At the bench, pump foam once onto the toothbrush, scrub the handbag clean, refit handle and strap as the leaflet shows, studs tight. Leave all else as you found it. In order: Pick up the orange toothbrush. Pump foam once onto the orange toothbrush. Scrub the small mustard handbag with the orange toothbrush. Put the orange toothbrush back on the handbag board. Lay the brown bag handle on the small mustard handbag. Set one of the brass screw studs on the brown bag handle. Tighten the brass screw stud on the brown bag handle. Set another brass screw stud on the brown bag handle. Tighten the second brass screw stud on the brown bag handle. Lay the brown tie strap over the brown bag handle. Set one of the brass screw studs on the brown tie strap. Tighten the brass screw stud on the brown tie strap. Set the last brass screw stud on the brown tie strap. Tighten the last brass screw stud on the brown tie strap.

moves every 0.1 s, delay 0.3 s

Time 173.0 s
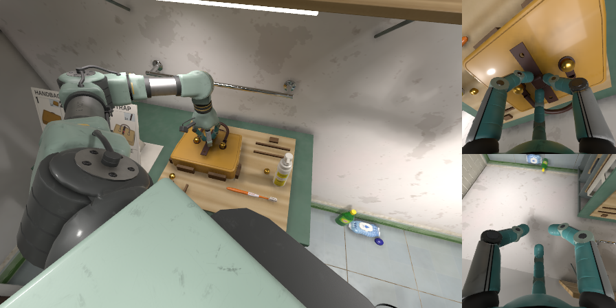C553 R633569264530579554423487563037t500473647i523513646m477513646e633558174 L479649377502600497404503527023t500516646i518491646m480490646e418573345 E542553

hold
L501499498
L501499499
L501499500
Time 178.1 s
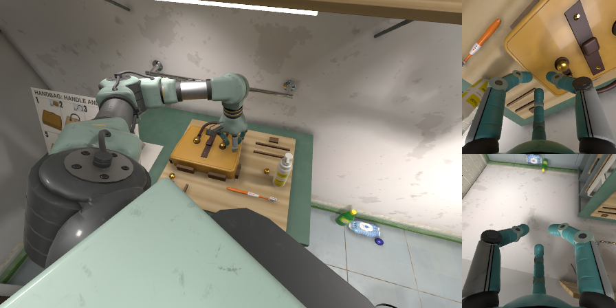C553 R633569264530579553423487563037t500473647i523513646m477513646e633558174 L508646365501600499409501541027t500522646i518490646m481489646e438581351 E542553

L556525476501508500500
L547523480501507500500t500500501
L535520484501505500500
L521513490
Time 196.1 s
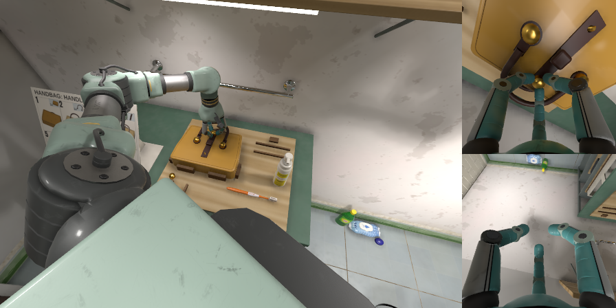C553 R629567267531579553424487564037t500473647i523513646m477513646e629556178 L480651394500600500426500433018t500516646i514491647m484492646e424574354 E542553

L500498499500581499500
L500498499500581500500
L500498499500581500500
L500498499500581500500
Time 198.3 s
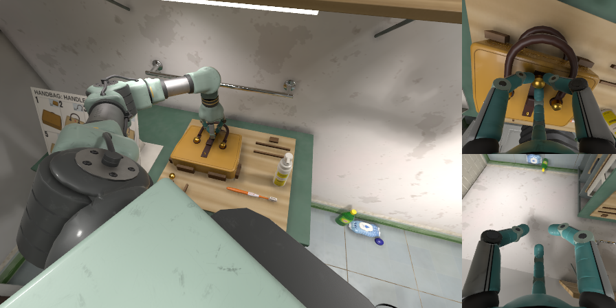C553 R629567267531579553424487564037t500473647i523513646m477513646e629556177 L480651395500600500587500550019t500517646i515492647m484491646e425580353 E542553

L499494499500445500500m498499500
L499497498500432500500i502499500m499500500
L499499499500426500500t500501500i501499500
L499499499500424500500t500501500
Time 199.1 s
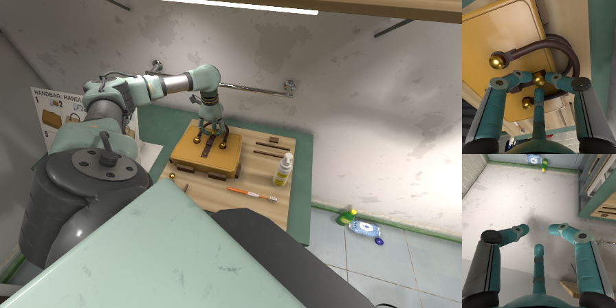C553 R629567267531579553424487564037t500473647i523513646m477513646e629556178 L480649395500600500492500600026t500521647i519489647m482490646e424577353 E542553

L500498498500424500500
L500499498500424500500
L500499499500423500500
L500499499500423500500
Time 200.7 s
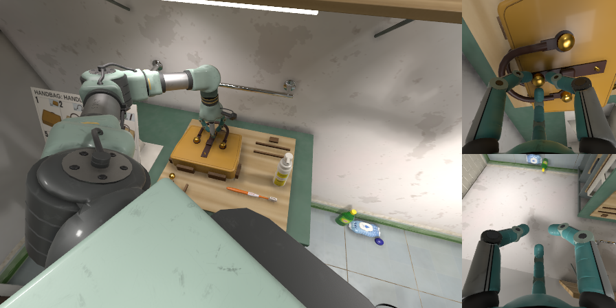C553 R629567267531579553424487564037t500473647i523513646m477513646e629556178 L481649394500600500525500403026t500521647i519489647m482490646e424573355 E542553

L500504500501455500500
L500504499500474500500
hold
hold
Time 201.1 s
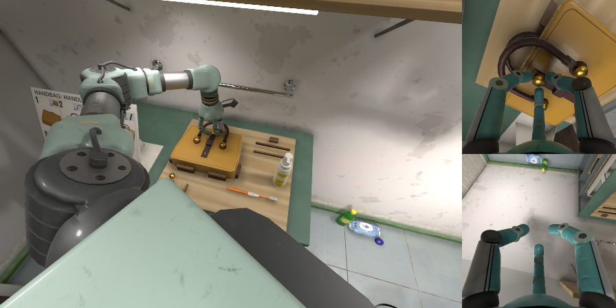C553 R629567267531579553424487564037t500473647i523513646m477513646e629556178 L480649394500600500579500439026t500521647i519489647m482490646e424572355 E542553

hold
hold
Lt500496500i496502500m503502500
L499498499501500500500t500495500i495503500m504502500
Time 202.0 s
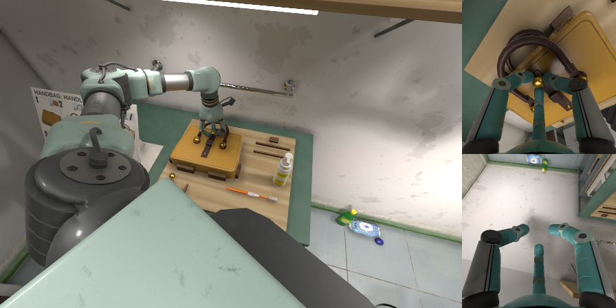C553 R629567267531579553424487564037t500473647i523513646m477513646e629556178 L480650394500600500588500452020t500517647i516491648m484491647e425572355 E542553

L499498499500577500500
L499498499500580500500m511505495
L499498499500580500500
L500498499500581500500i490506495
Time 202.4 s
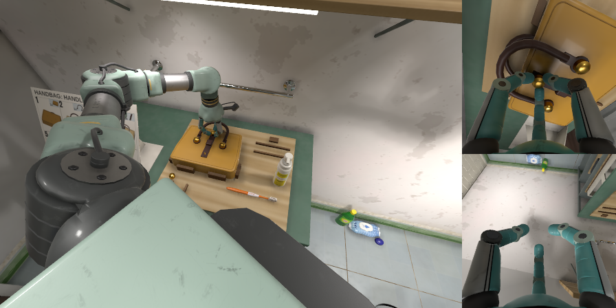C553 R629567267531579553424487564037t500473647i523513646m477513646e628556178 L480651394500600500546500411018t500516646i515491647m484492646e425572355 E542553

L500498499500581500500m511504495
L500498499500581500500
L500498499500581500500
L500498499500581500500
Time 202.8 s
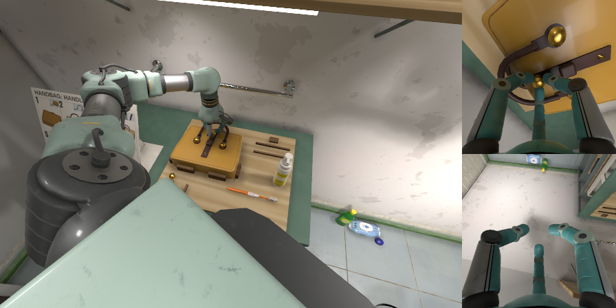C553 R633569264530579554423487563037t500473647i523513646m477513646e633557174 L482652389500600500473500404018t500516646i515491646m484492646e427574349 E542553

L500498499500581500500
L500498499500581500500
L500498499500581500500
L500498499500581500500i491506495
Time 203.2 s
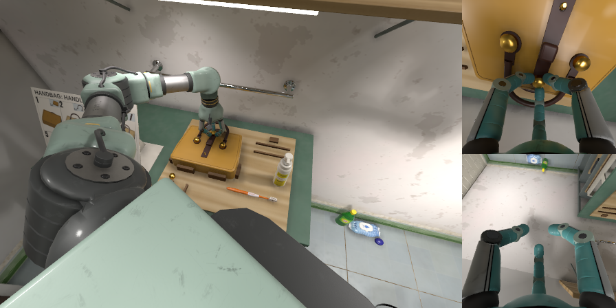C553 R633569264530579553423487563037t500473647i523513646m477513646e633557174 L482652389500600500405500470018t500516646i515491646m484492646e427576348 E542553

L500498499500580500500
L500498499500580500500
L500498499500581500500
L500498499500581500500
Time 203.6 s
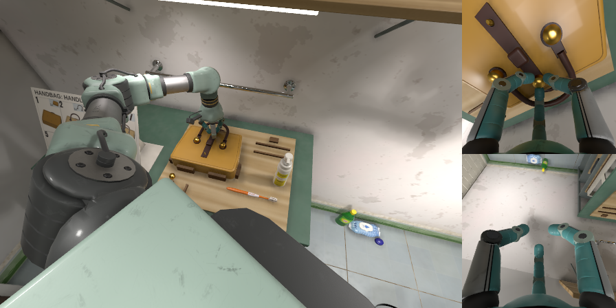C553 R629568267531579553424487564037t500473647i523513646m477513646e629556177 L480651394500600500416500555018t500516647i515492646m484492646e424576354 E542553

L500498499500581500500
L500498499500581500500
L500498499500581500500
L501498499500581500500
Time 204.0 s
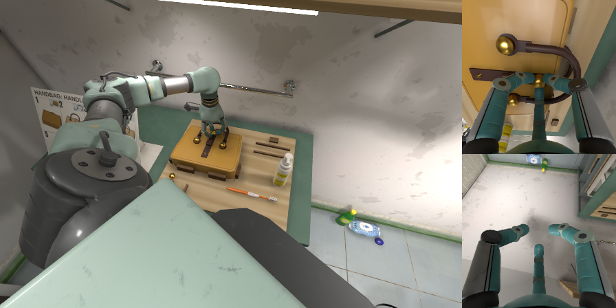C553 R629568267531579553424487564037t500473647i523513646m477513646e629556177 L480651395500600500489500599018t500516646i515492646m485492646e425578353 E542553

L500498498500577500500
L500498498501556500500
L500498498501532500500
hold
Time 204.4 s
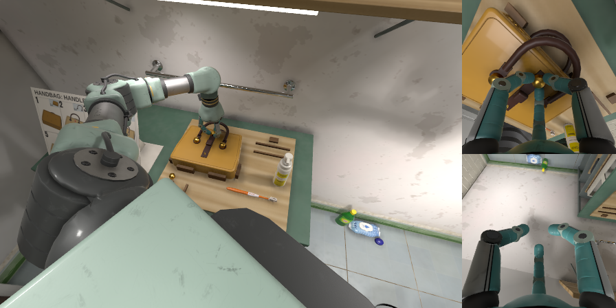C553 R629568267531579553424487564037t500473647i523513646m477513646e629556177 L480651395500600500561501579018t500516646i515492646m485492646e425579353 E542553

L500498499500504500500
hold
hold
hold
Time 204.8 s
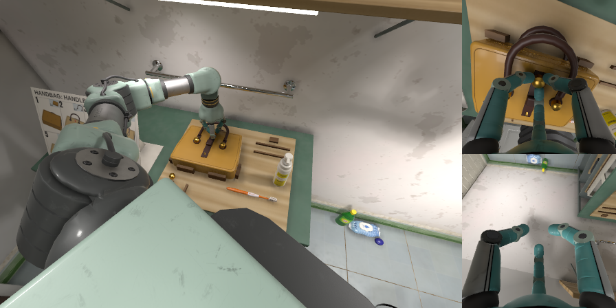C553 R629568267531579553424487564037t500473647i523513646m477513646e629556177 L480651394500600500586500551018t500516646i515492646m485492646e425580353 E542553

Lt500496498i495503498m505502498
L500498499500498500500t500501500i499500500m501500500
L500495499500492500500t500502500i501499500m499499500
L499493499500482500500t500503500i502499500m498499500
L499493499500463500500i502499500m498499500
L499495499500445500500t500502500
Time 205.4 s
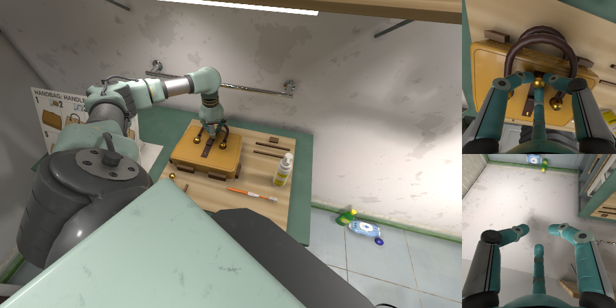C553 R633569264530579554423487563037t500473647i523513646m477513646e633557174 L483652390500600500586500552020t500517647i516491647m484491647e428581347 E542553

L499497499500432500500t500502500i501499500
L499498499500426500500
L499499499500424500500
L499499499500424500500
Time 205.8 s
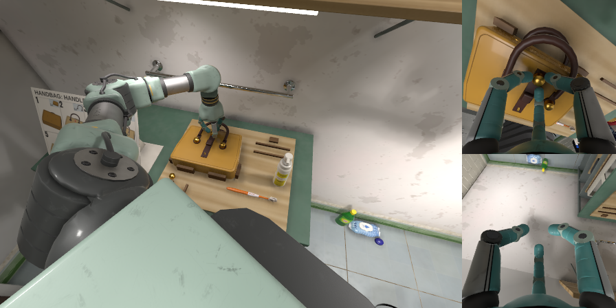C553 R633569264530579554423487563037t500473647i523513646m477513646e633557174 L483651390500600500559500581025t500520646i518490647m482490647e427579348 E542553

L499499499501424500500m499499500
L499498499500424500500
L499498498500424500500
L500498498500424500500
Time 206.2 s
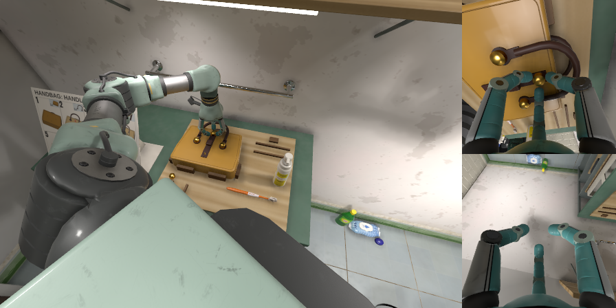C553 R633569264530579554423487563037t500473647i523513646m477513646e633557174 L482651390500600500481500598026t500521646i519490647m482490647e427578348 E542553

L500499498500424500500
L500499499500424500500
L500499499500423500500
L500498499500423500500
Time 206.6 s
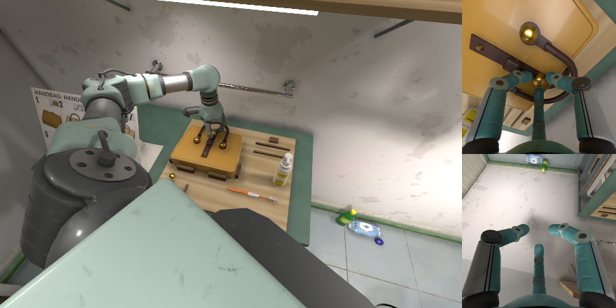C553 R633569264530579554423487563037t500473647i523513646m477513646e633557174 L482651389500600500415500552027t500521646i519490647m481489647e427577348 E542553

L500498499500423500500
L500498499500424500500
L500499498500424500500
L500499499500424500500
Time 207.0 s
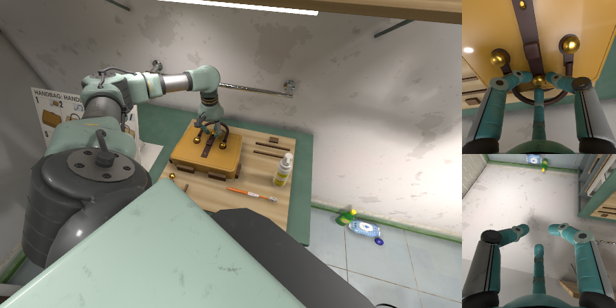C553 R633569264530579554423487563037t500473647i523513646m477513646e633557174 L482651389500600500402500482027t500521646i519490647m481489647e427576348 E542553

L500498499500424500500e503494503
L500498499500424500500
L500498499500424500500
L500499499500424500500
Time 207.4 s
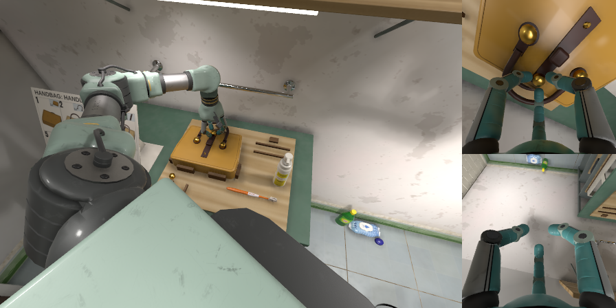C553 R633569264530579554423487563037t500473647i523513646m477513646e633557174 L483651389500600500456500410027t500521646i519490647m481489647e427575349 E542553

L500499499500424500500
L499499499501426500500
L499501499501439500500
L499503499501455500500
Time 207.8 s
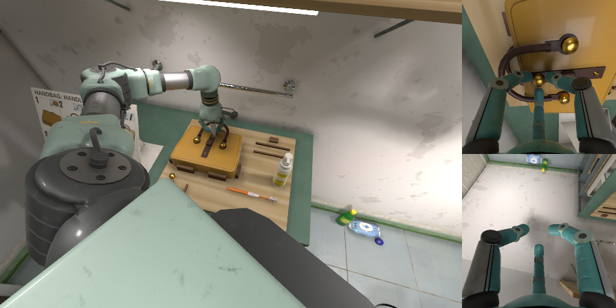C553 R629568267531579553424487564037t500473647i523513646m477513646e629556178 L481649394500600500535500406027t500521646i519490647m481489647e425572355 E542553

L500503499500474500500
hold
hold
hold
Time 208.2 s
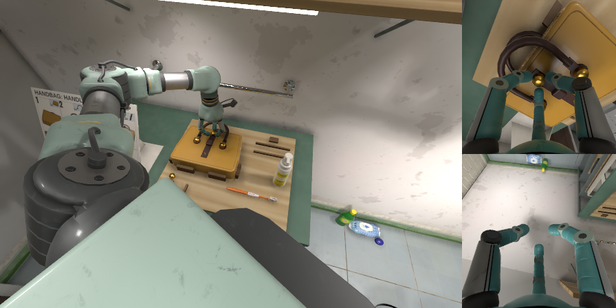C553 R629568267531579553424487564037t500473647i523513646m477513646e629556178 L480650394500600500582500443027t500521646i519490647m481489647e425571355 E542553

hold
Lt500496500i495502500m504502500
Lt500495500i495503500m504503500
Li495503500m504503500
L500499499500503500500t500495500i499501499m505503500
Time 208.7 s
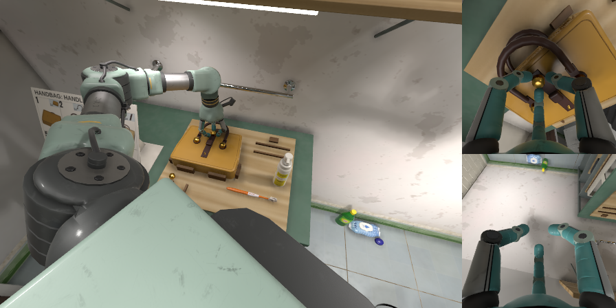C553 R629568267531579553424487564037t500473647i523513646m477513646e628556178 L480651394500600500588500452027t500521646i519490647m481489647e425572355 E542553

L500499499500521500500t500498499i495503497m504502498
L500499499500542500500t500494497i490506495m509505495
L499499499500560499500t500492495i487508493m512506493
L499498499500568499500t500494497i490506495m510504495
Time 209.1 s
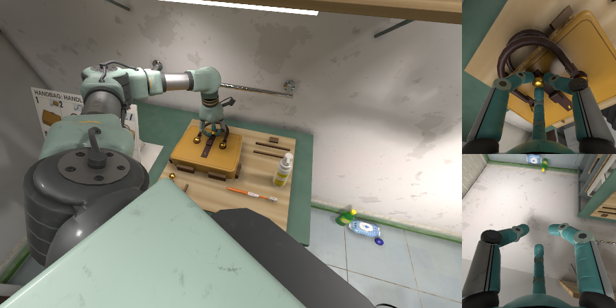C553 R629568267531579553424487564037t500473647i523513646m477513646e629556178 L481651394500600500587500451020t500517647i516491648m484491648e425572355 E542553

L499498498500570500500t500493497i490506495m511505495
L499498498500571500500i489507494m512505494
L500498499500571500500t500491496i487508493m513506493
L500498499500572500500
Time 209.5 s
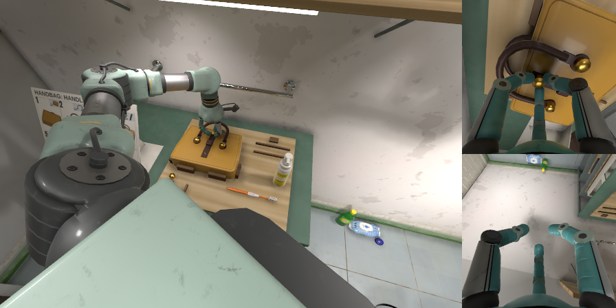C553 R629568267531579553424487564037t500473647i523513646m477513646e629556177 L480651394500600500543500410018t500516646i514491647m484492647e425573355 E542553

L500498499500572500500
L499498499500572500500i488508494
L499498499500571500500t500493497i490507495m512504495
L500498499500571500500t500492496i489507494m513504494
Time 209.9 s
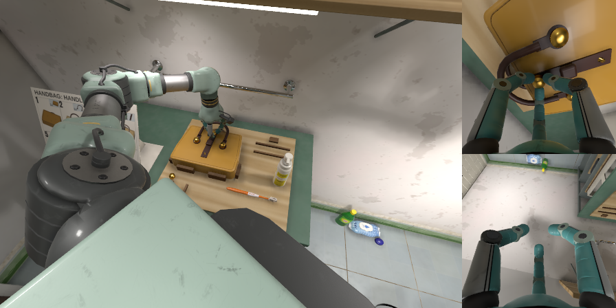C553 R629568267531579553424487564037t500473647i523513646m477513646e629556177 L480651394500600500468500405017t500516646i514492646m484492646e424574354 E542553

L500498499500571500500t500491496i488508494m514504494
L500498499500572500500
L500498499500572500500
L500498499500568500500t500492496i491508494m512504494
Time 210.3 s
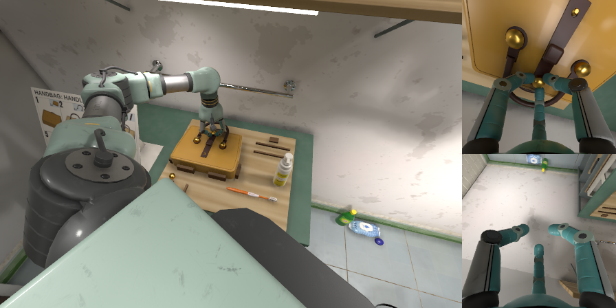C553 R629567267531579553424487564037t500473647i523513646m477513646e629556177 L480651394500600500416500446018t500516646i515492647m484492646e424575354 E542553

L500498499500550500500t500491496i490509494m513504494
L500498499500529500500t500492496i491508494m512503494
Lt500493497i492506496m510502496
hold
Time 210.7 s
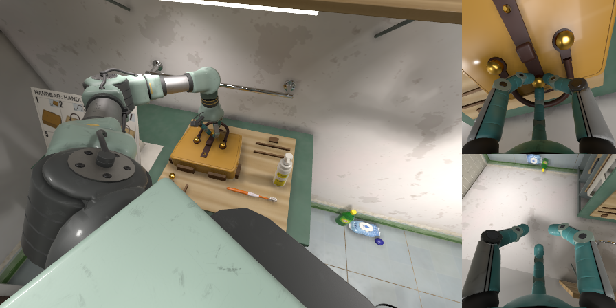C553 R629568267531579553424487564037t500473647i523513646m477513646e629556177 L480651394500600499404500529018t500517646i514491647m484492646e425576354 E542553

Li492506496
hold
L500498499500509500500t500491496i490508495m512503495
L500498499500526500500i490508494m513504494
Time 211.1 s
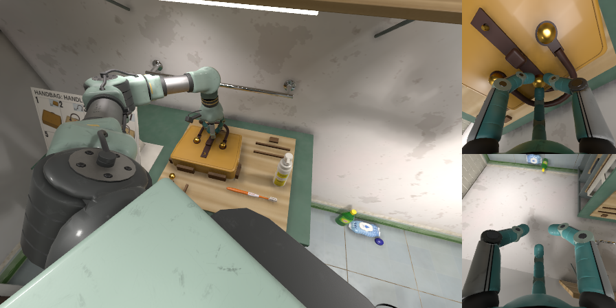C553 R629568267531579553424487564037t500473647i523513646m477513646e629556177 L480651394500600499411500545018t500517646i515492647m485492647e425576354 E542553

L500498499500542500500
L500498499501553499500
L500498499501555499500
L500498499500555499500e502500501
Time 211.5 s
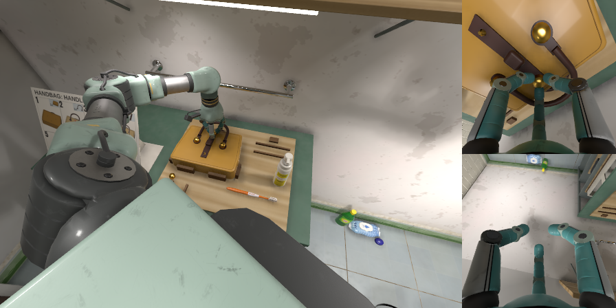C553 R629568267531579553424487564037t500473647i523513646m477513646e629556177 L480651394499600499421500562018t500517646i514492647m485492646e425577354 E542553

L500498499500551500500t500490496i489510494
L500498499500546500500t500489494i489511493m516503492
L500498499501541500500t500488494i488514492m518503491
L500498499501537500500t500487493i488516491m519503491
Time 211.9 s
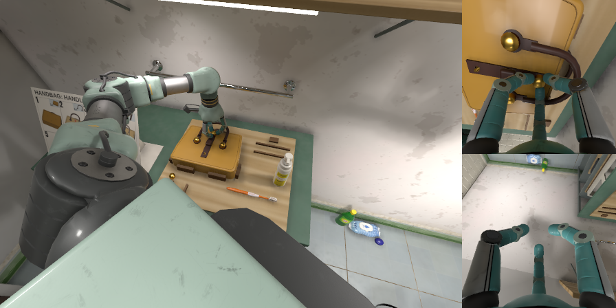C553 R629567267531579553424487564037t500473647i523513646m477513646e629556178 L480651395500600499469501595018t500517646i513490647m484494646e425577354 E542553

L500498499500534500500i489518491m519502491
L500498499500532500500m519501492
L500498499500527500500
L499498499500520500500i490520491m519499492
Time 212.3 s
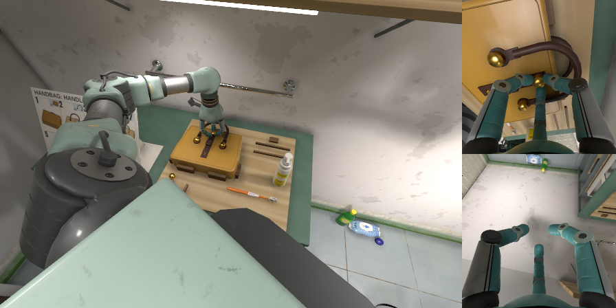C553 R629568267531579553424487564037t500473647i523513646m477513646e628556177 L480651395500600500506500600017t500516646i512488646m484495646e424577353 E542553

L499498499500514500500
L499498499500511500500i491523490m519496492
L499498499500510500500
L499498499500509500500
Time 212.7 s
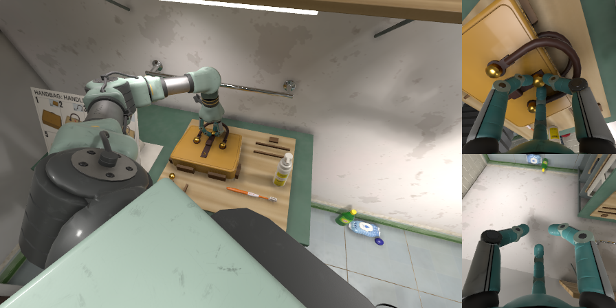C553 R629568267531579553424487564037t500473647i523513646m477513646e628556178 L481651395500600500535500594017t500516646i512487647m485496645e425578353 E542553

L499499500501509500500
L498499500501508500500m514502494
L499499500501508500500m509506496
L499499500500508500500m506507497
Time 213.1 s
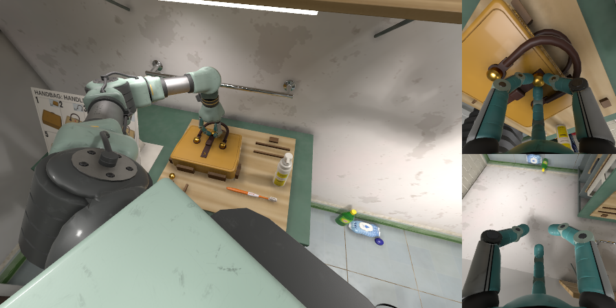C553 R629567267531579553424487564037t500473647i523513646m477513646e628556178 L481651394500600499543501590017t500517646i515490647m490490645e425578354 E542553

L499500500500508500500i487519489m506508497
L499500500500508500500
L500501500500509500500t500487494i487511492m507508496
L500502499500513500500t500494497i492495499m503507497
